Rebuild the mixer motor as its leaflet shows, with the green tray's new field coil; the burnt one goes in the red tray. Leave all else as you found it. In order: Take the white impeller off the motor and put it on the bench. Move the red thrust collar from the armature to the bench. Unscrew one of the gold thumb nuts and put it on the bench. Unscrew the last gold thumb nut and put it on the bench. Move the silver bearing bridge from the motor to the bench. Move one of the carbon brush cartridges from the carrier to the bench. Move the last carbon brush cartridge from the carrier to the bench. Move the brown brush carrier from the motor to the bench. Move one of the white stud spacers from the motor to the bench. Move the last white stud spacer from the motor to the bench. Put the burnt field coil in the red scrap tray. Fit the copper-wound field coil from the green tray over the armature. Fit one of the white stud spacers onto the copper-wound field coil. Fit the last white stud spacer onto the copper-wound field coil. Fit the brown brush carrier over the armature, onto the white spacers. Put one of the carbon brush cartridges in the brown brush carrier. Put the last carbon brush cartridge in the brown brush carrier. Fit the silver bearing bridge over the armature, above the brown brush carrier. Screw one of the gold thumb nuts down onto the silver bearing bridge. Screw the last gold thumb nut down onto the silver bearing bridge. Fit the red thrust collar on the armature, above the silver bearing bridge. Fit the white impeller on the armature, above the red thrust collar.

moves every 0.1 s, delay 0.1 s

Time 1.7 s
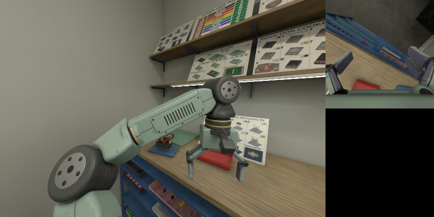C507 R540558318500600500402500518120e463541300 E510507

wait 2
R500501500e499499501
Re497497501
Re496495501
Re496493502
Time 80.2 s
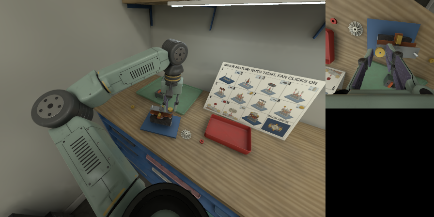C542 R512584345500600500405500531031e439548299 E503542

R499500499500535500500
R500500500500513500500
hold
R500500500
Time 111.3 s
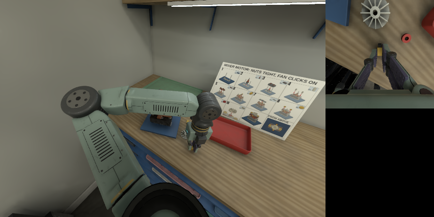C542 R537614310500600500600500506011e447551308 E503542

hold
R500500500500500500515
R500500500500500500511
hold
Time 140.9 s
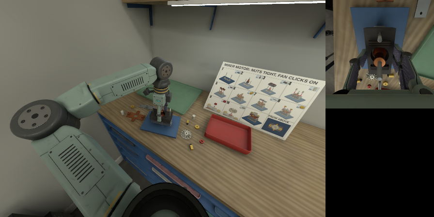C542 R501598349500600500529500596058e432550291 E503542

R500464500
R500465500
R500467500
R500467500e506489501
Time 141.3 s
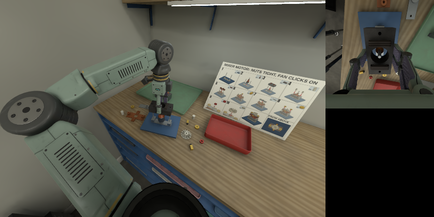C542 R501584349500600500529500596058e434544290 E503542

R500468499
R505471498
R515479497500502500500
R528488495500503500500
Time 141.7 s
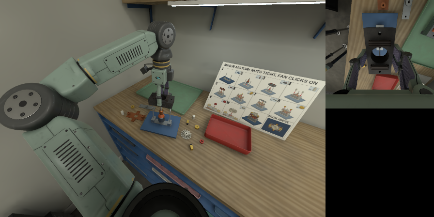C542 R502572348500600500529500596058e437539291 E503542

R540497492500504500500
R547503490500504500500
R550506489500504500500
R550509490500503499500e525497522
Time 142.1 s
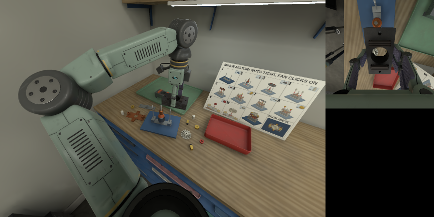C542 R520572345500600500535501594058e445534297 E503542

R550510490500503499500e526508529
R548512490500503500500e528514532
R548513490500503500500e531508527
R549513490500503499500
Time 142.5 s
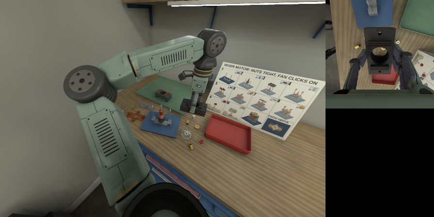C542 R541578341500600500539501592058e457537309 E503542

R548512490500504499500
R548513490501504500500
R548515490501503500500
R547515491500503499500
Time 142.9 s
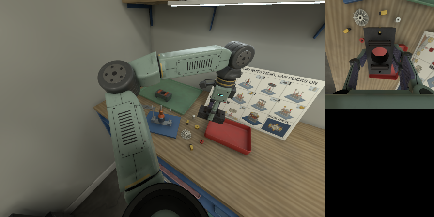C542 R562586336499600500544501590058e472537318 E503542

R545514491500503499500e538508515
R540513492500503499500e536509512
R534512493500503499500e530506508
R525509495501502499500
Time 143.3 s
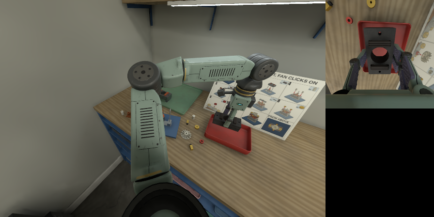C542 R581593333500600499548501588058e489539324 E503542

R517505497501502500500
R510503498
R505501499500501500500
R502499500500501499500
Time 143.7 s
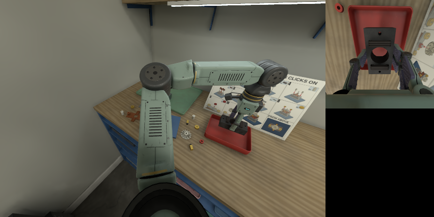C542 R588597331499600500550500587058e497541325 E503542

hold
R500497500
hold
hold
R498508500
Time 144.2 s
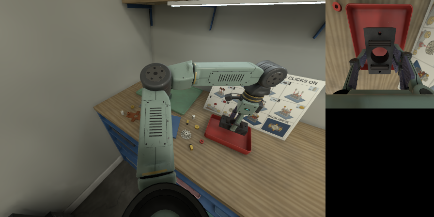C542 R588597331500600500551500586058e498541326 E503542

R497519500
R497523501
R497519500
R498513500
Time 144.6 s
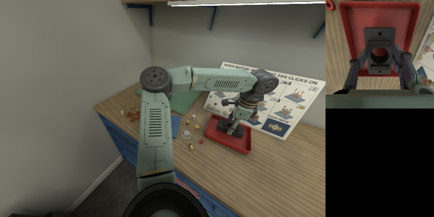C542 R587606332500600500551500586058e497544327 E503542

R498506500
R499500500
hold
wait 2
R500500500500500500516
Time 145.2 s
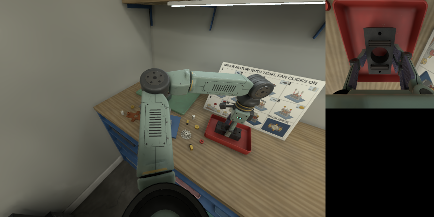C542 R587609332500600500551500586058e496546328 E503542

hold
hold
hold
hold
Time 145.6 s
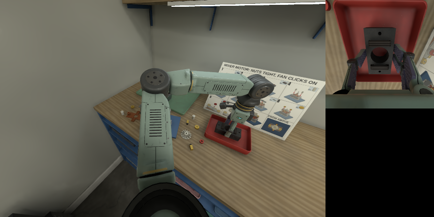C542 R587609332500600500551500586069e496546328 E503542

hold
hold
hold
R500492500
R500478500
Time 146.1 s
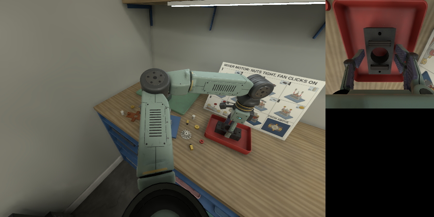C542 R587609332500600500551500586074e496546328 E503542

R494474505
R483482515
R473491526500501500500
R465493534
